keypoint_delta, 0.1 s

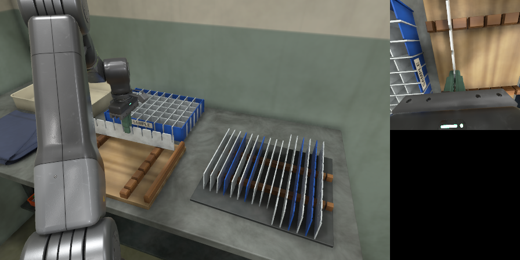R -245 536 794, 0 100 -1, -34 -1 -94, 2. Base. Camera 630, 0 56 83, 100 0 0

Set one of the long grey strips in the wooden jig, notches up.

R500515499499500497502500505 B500500500
